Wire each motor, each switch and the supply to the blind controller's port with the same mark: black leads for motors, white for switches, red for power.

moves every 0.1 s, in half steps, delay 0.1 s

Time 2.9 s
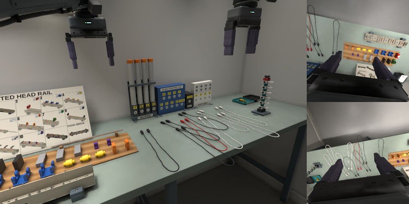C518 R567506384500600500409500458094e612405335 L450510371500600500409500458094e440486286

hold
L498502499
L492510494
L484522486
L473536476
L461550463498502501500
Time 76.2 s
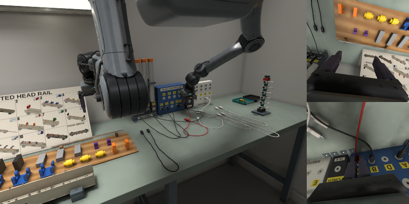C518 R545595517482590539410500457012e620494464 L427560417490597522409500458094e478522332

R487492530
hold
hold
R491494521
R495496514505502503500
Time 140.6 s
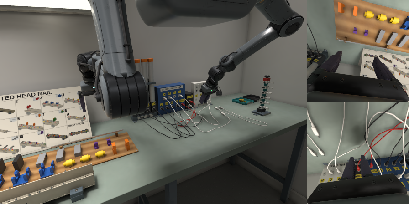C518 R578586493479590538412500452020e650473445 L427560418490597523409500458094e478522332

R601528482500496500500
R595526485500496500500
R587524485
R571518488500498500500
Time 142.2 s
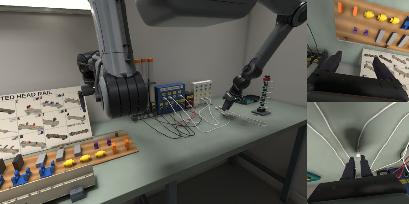C518 R608599490486590541405500468020e652471442 L427560418490597523409500458094e478522332

R494532510500524500500
R497530505500512500500
R501524502
hold
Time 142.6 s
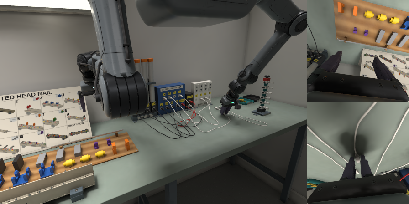C518 R607606491491590542402500479020e650479439 L427560418490597523409500458094e478522332

hold
hold
R499500498499500498480
hold
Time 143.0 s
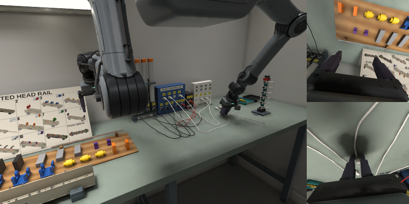C518 R607606491491590542402500479020e649479439 L427560418490597523409500458094e478522332

R500500500
hold
hold
hold
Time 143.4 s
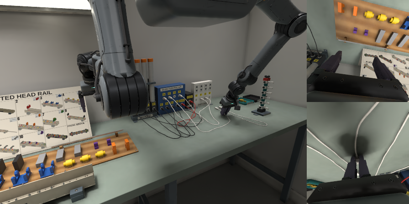C518 R607606491491590542402500479012e649479439 L427560418490597523409500458094e478522332

hold
hold
R499492498
R499478496
R489460507500496500500
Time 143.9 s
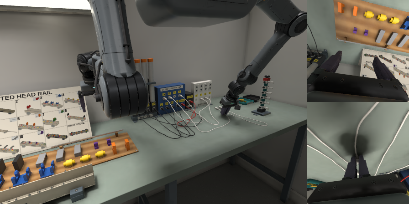C518 R607604490491590542402500479012e650477439 L427560418490597523409500458094e478522332

R472448528501492502500
R454440547501490502500
R443438560500488500500
R439440566500486500500
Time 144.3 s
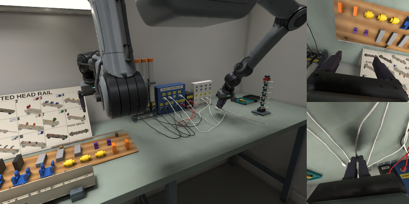C518 R598591500488590542404500472012e651470444 L427560418490597523409500458094e478522332

R437440566500484500500e489494528
R437444566500486500500
R439456568500486500500
R448482561500488500500
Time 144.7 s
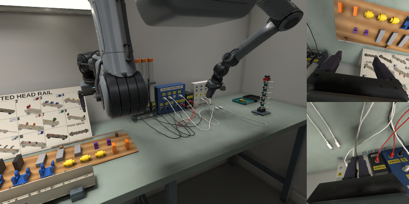C518 R585579515483590540408500461012e647472450 L427560418490597523409500458094e478522332

R459518550500494500500
R473542538500496500500
R484552525
R491550519
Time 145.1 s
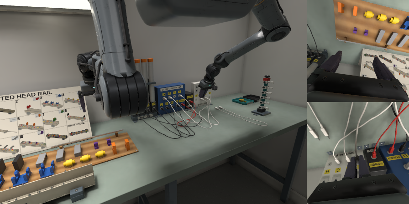C518 R578586524481590539409500458012e640485452 L426560418490597523409500458094e478522332

R493542514
R496528509
hold
hold
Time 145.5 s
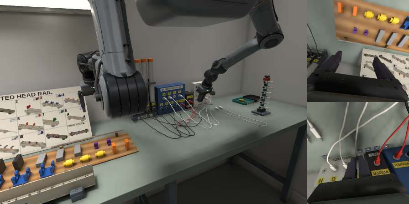C518 R577593526481590540409500458012e636490452 L427560418490597523409500458094e478522332

hold
hold
R497498505
R495496512
R492498517
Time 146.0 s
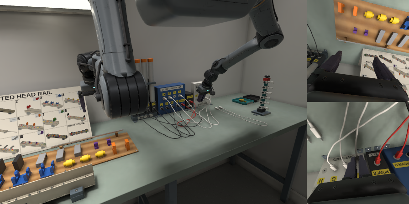C518 R577592527481590540409500458012e635490452 L427560418490597523409500458094e478522332

R492500519
R490496523
R488494526504502501500
R487494530
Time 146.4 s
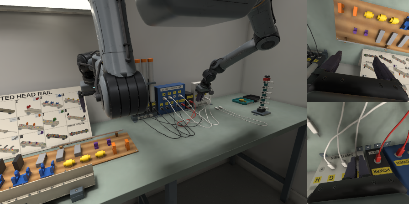C518 R575592529482590539409500458012e633492454 L427560417490597523409500458094e478522332

R486492535505500503500
R487492530
hold
hold
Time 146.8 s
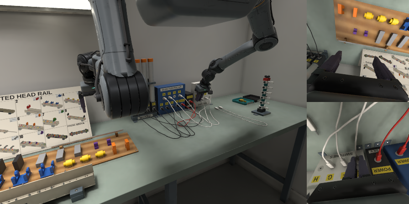C518 R575592530482590539409500458012e632492455 L427560417490597522409500458094e478522332

R493494520
R495496514
R500498506502500501500
R502498499
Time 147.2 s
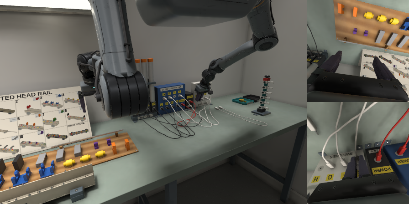C518 R575592530482590539409500458012e632492454 L427560417490597523409500458094e478522332

R501500498
R501500498500500500500
hold
hold
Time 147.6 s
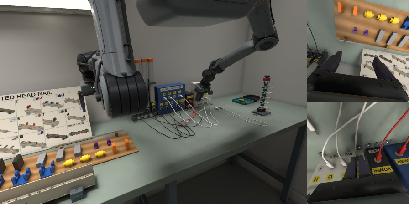C518 R575592530481590539409500458012e632492454 L426560418490597523409500458094e478522332

R501500498500500500510
R501500498500500500508
hold
hold
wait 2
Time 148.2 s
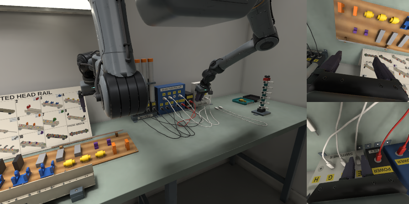C518 R575592530482590539409500458020e633492454 L427560418490597523409500458094e478522332

R502496499
R503486495
R509474487
R533468475e540454494
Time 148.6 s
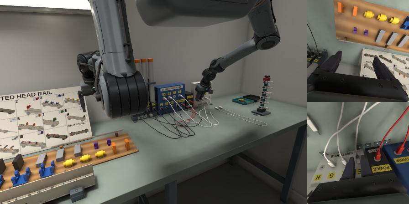C518 R576589529482590539409500458020e635489453 L427560418490597523409500458094e478522332

R559468464
R580474456
R591484451500500500500
R595492452
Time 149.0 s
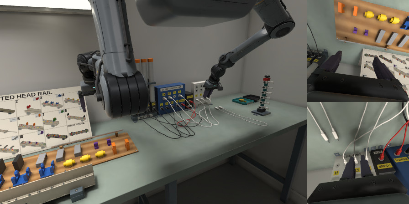C518 R592584519482590539409500458020e647473450 L427560418490597523409500458094e478522332

R592498457
R571526473
R547552490
R518554499
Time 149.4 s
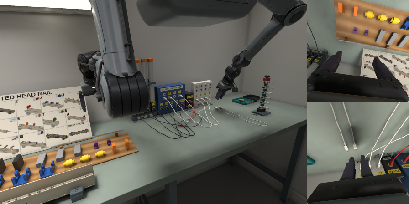C518 R608589513482590539409500458020e650468447 L427560418490597523409500458094e478522332

R502540506
R498520507
hold
hold
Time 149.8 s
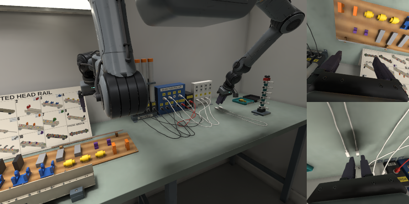C518 R608594514482590540409500458020e649473446 L427560418490597523409500458094e478522332

hold
R497512505500502500500
R494526510
R493538512500502500500
R493542514500504500500
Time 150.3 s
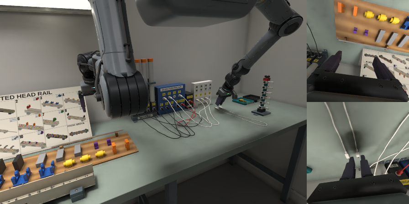C518 R607599516482590540409500459020e646479446 L427560418490597523409500458094e478522332

R496538509
R497530503
R500516500
R500504500
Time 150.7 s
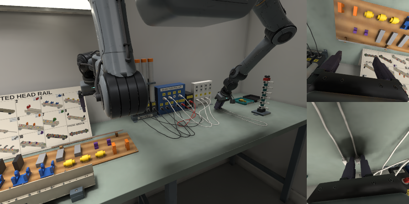C518 R607606517483590540408500460020e642486445 L427560418490597523409500458094e478522332

hold
hold
R500500500500500500480
hold
hold
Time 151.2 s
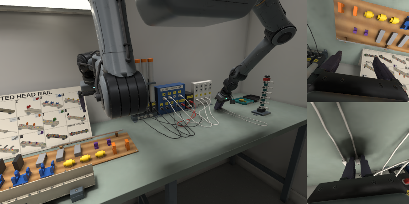C518 R607606517483590540408500460016e642486445 L427560418490597523409500458094e478522332

hold
R500498500
R501486496
R504472493
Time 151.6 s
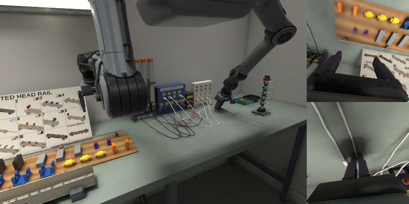C518 R607605517483590540408500460012e643485445 L426560418490597523409500458094e478522332

R507452488
R504438482
R487432481
R463434479
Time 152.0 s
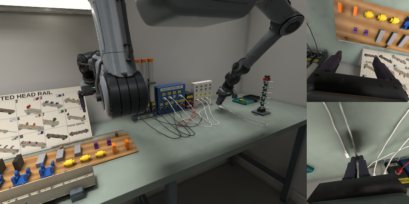C518 R607592513483590540408500460012e649472446 L427560418490597523409501458094e478522332

R435448480
R415464483500498500500
R403472484
R401474485e484530508
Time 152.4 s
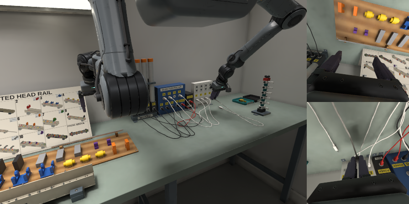C518 R589583509483590540409500460012e649470447 L427560418490597523409500458094e478522332

R401474487
R401474487
R403476484498498501500
R403476484
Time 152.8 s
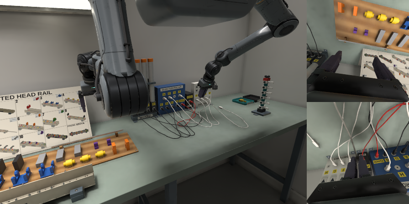C518 R568577506482590539409500459012e644480449 L427560418490597523409500458094e478522332

R401474485
R401474485
R403476486
R409484491500498500500
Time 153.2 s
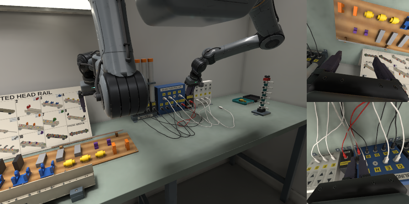C518 R546571502482590539409500459012e632494451 L427560418490597523409500458094e478522332

R424506501
R445528512
R471534514
R489530513
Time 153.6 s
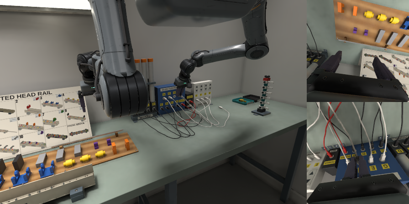C518 R533575504482590539409500458012e621503453 L426560418490597523409500458094e478522332

R498516509
hold
hold
hold
hold
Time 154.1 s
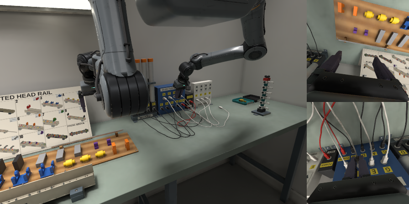C518 R533577505482590539409500458012e620503453 L427560418490597523409500458094e478522332

R497500505
R495498512
R492498517
R492498517
R489496521502500501500
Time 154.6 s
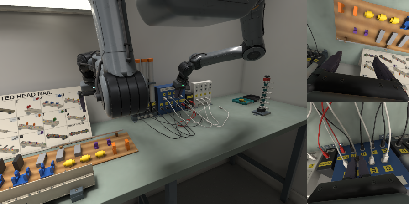C518 R532577507482590539409500458012e618504454 L427560418490597523409500458094e478522332

R488494526504500501500
R487494530505500503500e491496515
R484492533
R487492530505502503500
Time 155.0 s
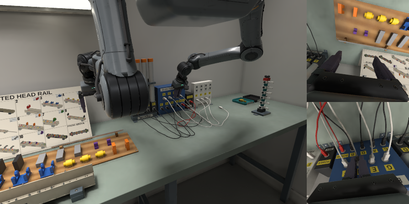C518 R531577510482590539410500457012e617504456 L427560417490597522409500458094e478522332

hold
hold
hold
R491494519
R495496512
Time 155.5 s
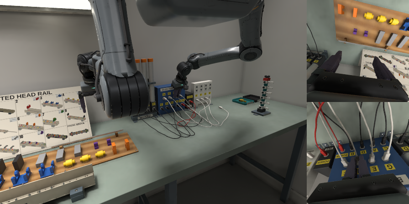C518 R530577510482590539409500458012e616504456 L427560417490597522409500458094e478522332

R499498504502500501500
R501498498500500500500
hold
R501500498
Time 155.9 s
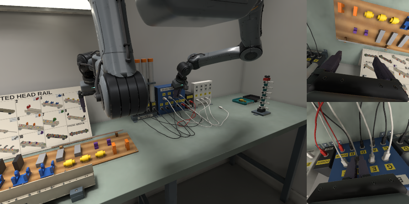C518 R530577510482590539409500458012e617504455 L426560418490597523409500458094e478522332

hold
hold
R501500498500500500510
R501500498500500500508
hold
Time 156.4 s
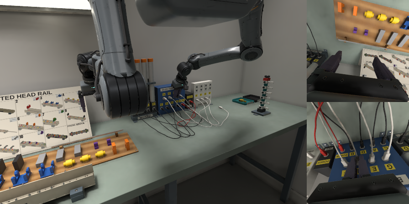C518 R530577510482590540409500458012e617504455 L426560418490597523409500458094e478522332

hold
R503492495
R504478491
R522474490
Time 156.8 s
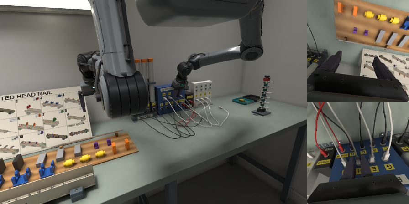C518 R531576509482590540409500458020e618503455 L427560418490597523409500458094e478522332

R550478493
R576492499
R595508506500502500500
R602516510
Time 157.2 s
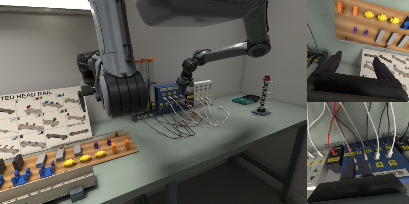C518 R544573508482590540409500458020e631495452 L427560418490597523409500458094e478522332

R604520510e563434490
R606520511
R607520513500502500500
R604520512
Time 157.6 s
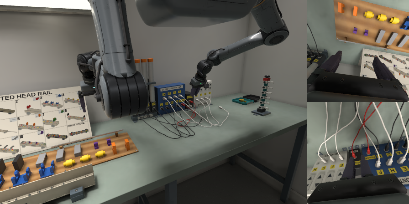C518 R567577510482590540409500459020e643481449 L427560418490597523409501458094e478522332

R604520510
R604520512500502500500
R606520511
R606520511
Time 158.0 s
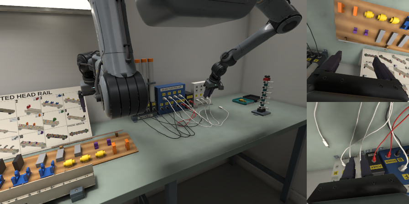C518 R590582513483590540408500460020e649469448 L427560418490597523409500458094e478522332

R606520511500502500500
R594526513
R578538513
R551542513
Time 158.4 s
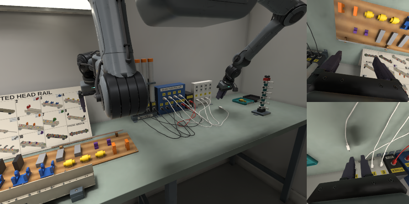C518 R612587516483590540408500461020e651467447 L427560418490597523409501458094e478522332

R521540511
R504528507
hold
hold
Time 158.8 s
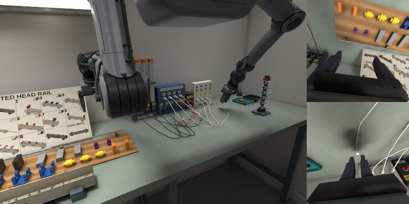C518 R617594518483590540408500461020e649473446 L426560418490597523409500458094e478522332

hold
hold
R497512505500506500500
R497524511500510500500
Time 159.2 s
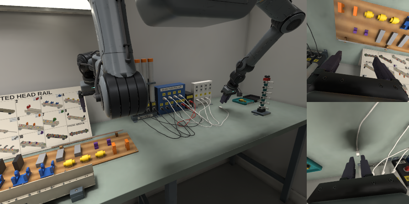C518 R617595518483590540408500462020e649474446 L427560418490597523409500458094e478522332

R493536514500514500500
R494542516500514500500
R494540510500508500500
R497530503
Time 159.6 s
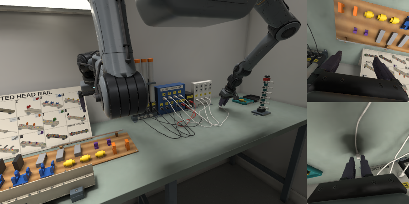C518 R616603521487590541404500471020e644484445 L427560418490597523409500458094e478522332

R500516500
hold
hold
hold
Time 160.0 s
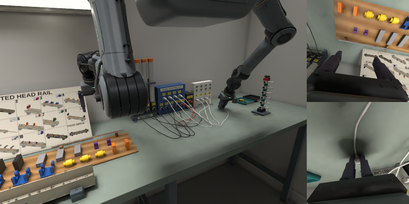C518 R616606521487590542404500471020e642486445 L427560418490597523409500458094e478522332

R500500500500500500480
hold
hold
hold
hold
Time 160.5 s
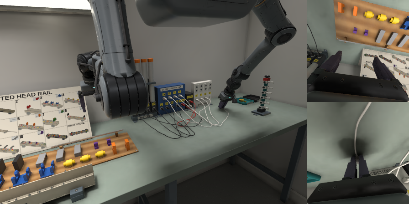C518 R616606521487590542404500471012e642486445 L427560418490597523409500458094e478522332

hold
R500492500
R501476498
R495462512500496500500
R483452539500490500500
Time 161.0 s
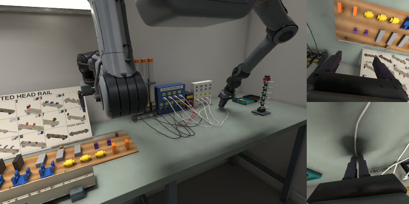C518 R615601522487590542405500470012e644483446 L427560418490597523409500458094e478522332

R471452561500484500500
R465456573500484500500e479498539
R469472564500488500500
R477492547500492500500
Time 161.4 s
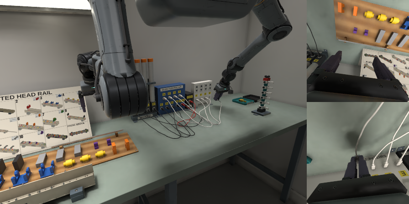C518 R609592536482590540408500460012e641482453 L427560418490597523409500458094e478522332

R486504524
hold
R501500502
hold
